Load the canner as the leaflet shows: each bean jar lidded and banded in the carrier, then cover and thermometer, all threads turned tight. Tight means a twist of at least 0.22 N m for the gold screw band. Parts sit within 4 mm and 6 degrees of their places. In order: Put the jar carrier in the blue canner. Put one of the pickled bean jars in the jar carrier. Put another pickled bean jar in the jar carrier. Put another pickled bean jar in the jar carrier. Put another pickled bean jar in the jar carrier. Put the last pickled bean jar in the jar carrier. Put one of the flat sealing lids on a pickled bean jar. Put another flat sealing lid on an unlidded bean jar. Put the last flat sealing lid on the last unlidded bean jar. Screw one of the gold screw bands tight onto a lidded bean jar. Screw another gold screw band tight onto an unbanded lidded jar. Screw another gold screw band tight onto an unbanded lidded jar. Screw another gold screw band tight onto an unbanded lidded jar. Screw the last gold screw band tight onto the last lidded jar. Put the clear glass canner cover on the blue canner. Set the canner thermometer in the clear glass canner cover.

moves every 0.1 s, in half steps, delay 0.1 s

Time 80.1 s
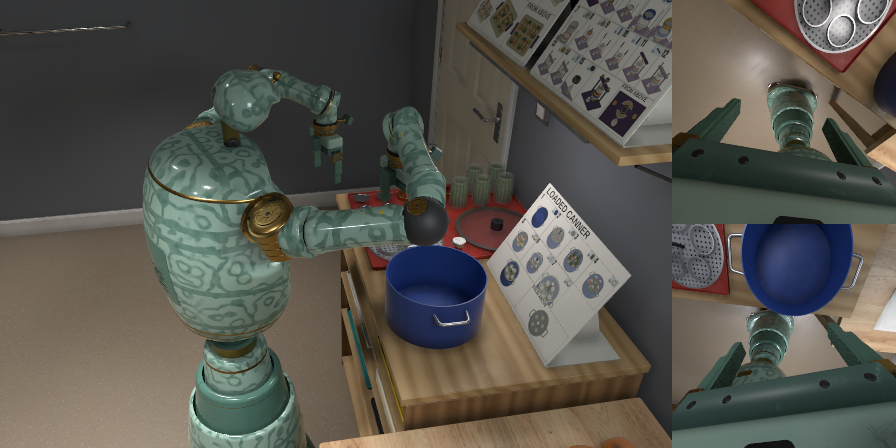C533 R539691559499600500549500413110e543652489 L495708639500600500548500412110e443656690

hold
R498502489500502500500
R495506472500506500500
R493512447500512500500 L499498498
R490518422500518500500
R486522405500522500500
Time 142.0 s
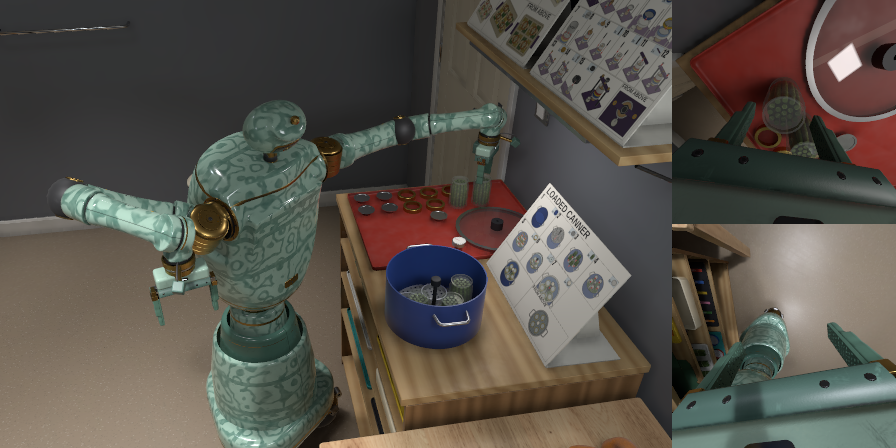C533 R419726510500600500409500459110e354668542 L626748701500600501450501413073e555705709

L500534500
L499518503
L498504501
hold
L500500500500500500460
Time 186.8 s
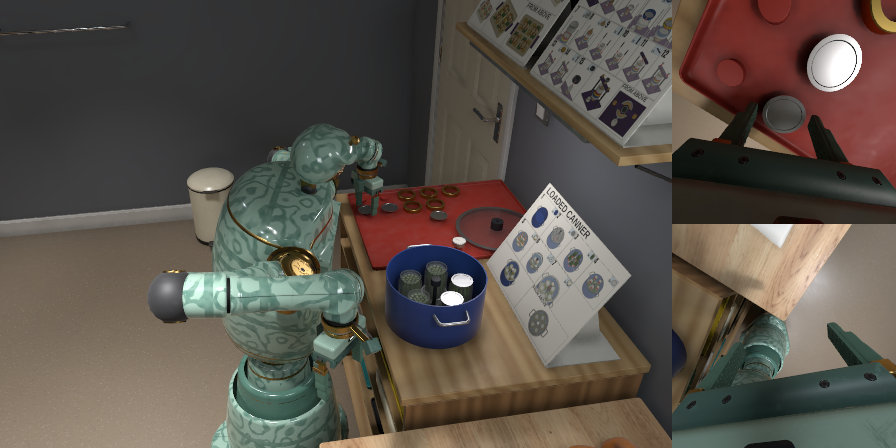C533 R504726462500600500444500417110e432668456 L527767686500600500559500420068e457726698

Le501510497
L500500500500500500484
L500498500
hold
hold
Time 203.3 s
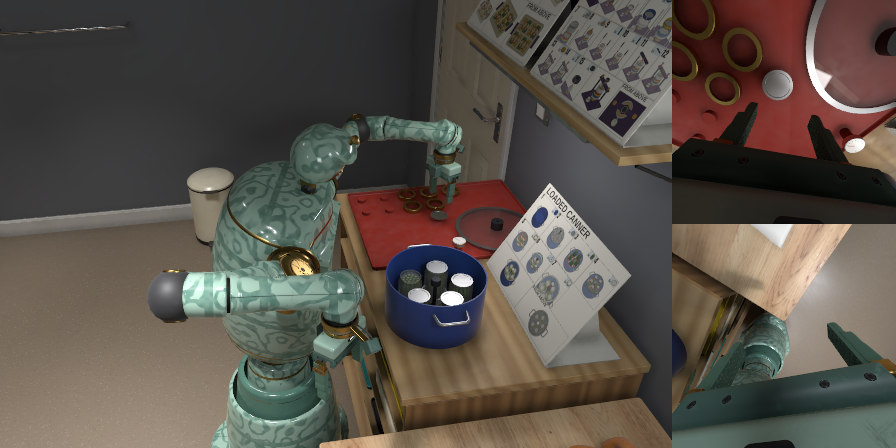C533 R504726462500600500444500417110e432668457 L586749673500600499554499416068e520700702

L502570518
L499550506
L498526501
hold
hold
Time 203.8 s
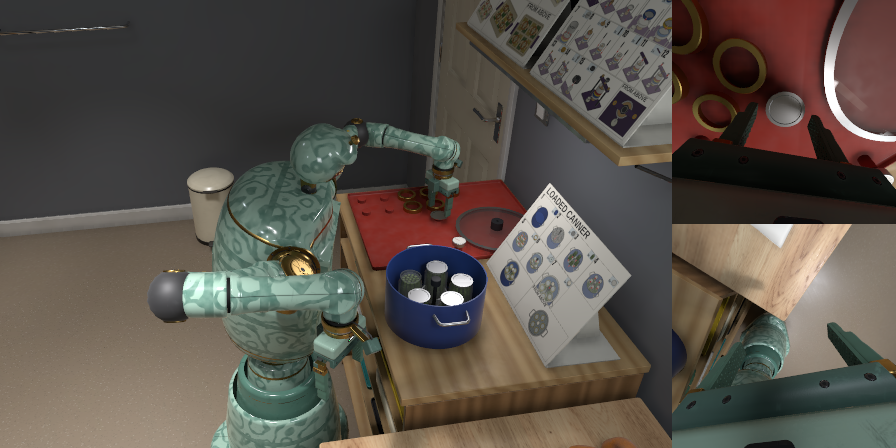C533 R504726462500600500444500417110e432668457 L586763676500600500553500415068e518704702

L500500500
L500502500
L501508497
L501516497
L501520497
L500518500
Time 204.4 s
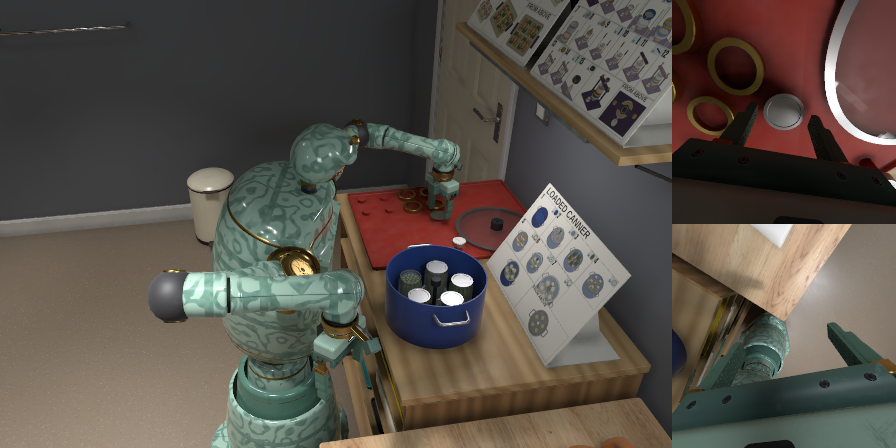C533 R504727462499600500444500417110e432668457 L587766675500600500553500416068e519705702

L500510500
hold
hold
L498498501500498500484
hold
hold
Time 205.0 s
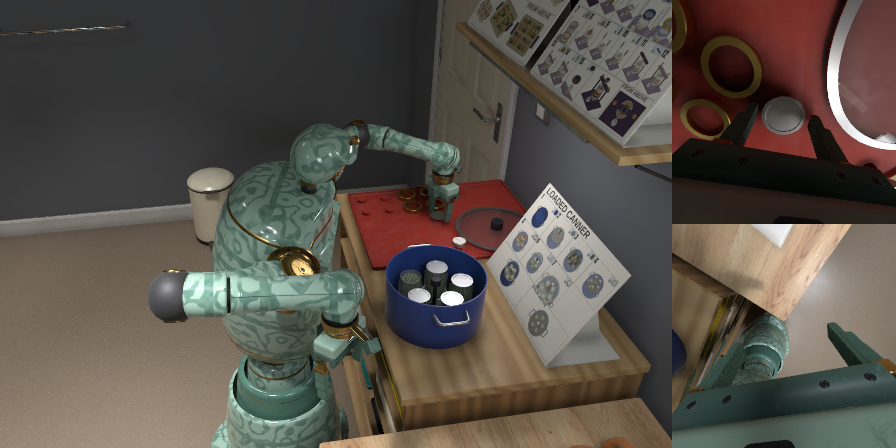C533 R504727462499600500444500417110e432668457 L587768675500600500554500416056e519705702

L500500500
hold
L500500500500502500496
hold
hold
L499480498
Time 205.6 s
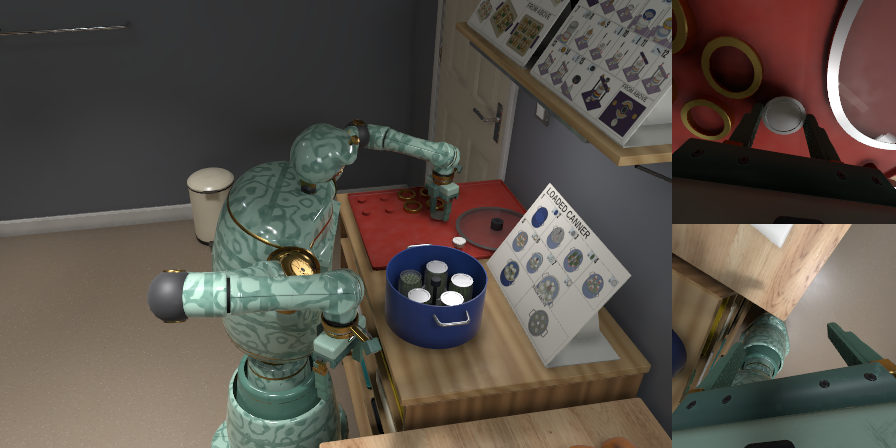C533 R504727462500600500444500417110e432668457 L587768675500600500553500415055e519705702

L499458498
L497430492
L494414480
L484418448501502502500
L473436417501504502500
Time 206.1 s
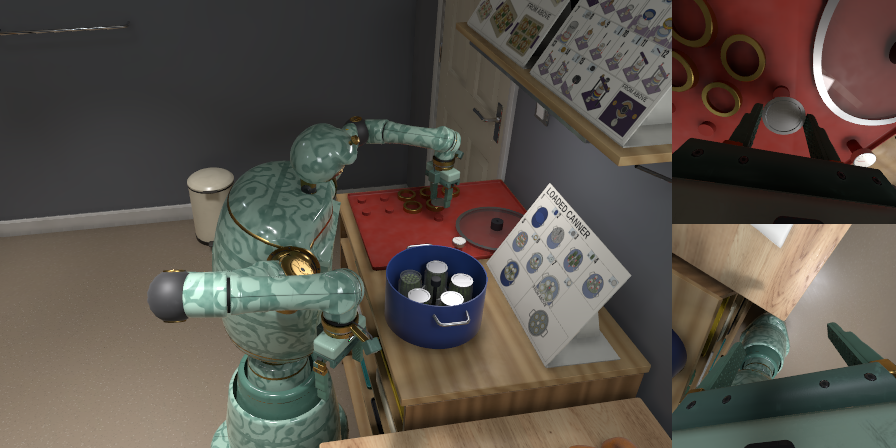C533 R504726462499600500444500417110e432668457 L586752672501600500554499416055e518702702

L468452396500506500500
L465464388498508501500
L464468387498508501500e542470476
L462468383498506501500
L462468383498506501500
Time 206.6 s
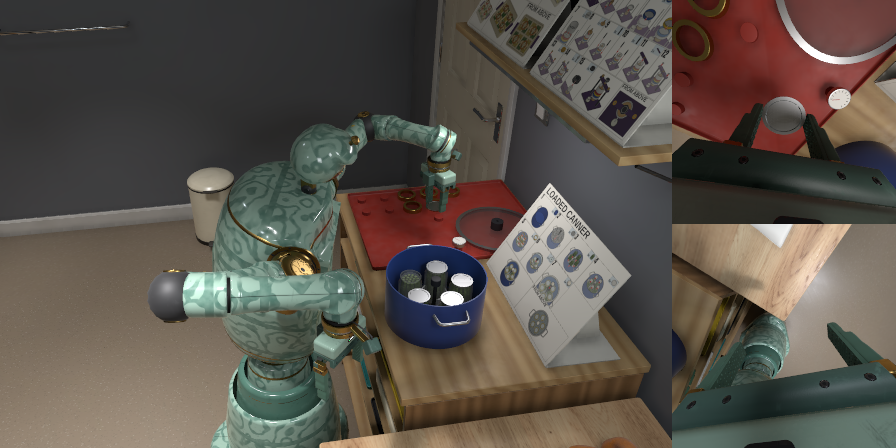C533 R504727462499600500444500417110e432668457 L576740644501600501548500413055e526697698

L462470383498506501500
L462472383498506501500
L462474383498508501500
L460480384498508501500
L462488383498506501500
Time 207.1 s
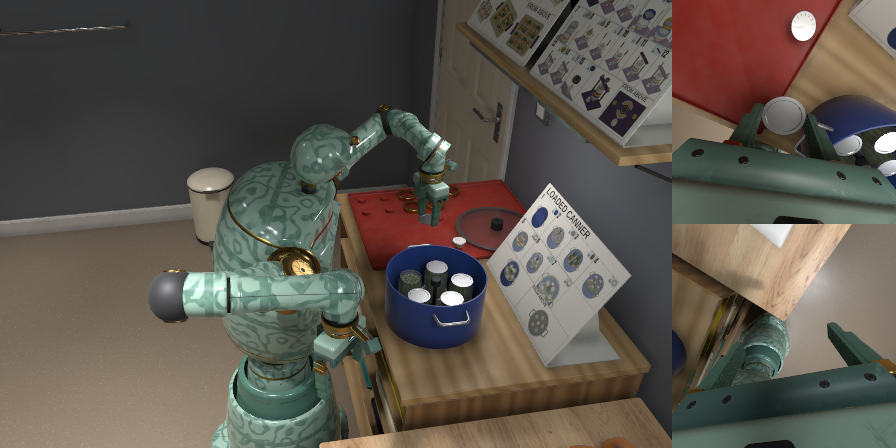C533 R504726462499600500444500417110e432668457 L566733613501600501543500410055e542685684

L463494385498506501500
L460498384498506501500e553478401
L460500384497506499500
L461502386497506499500
L465512395498506501500
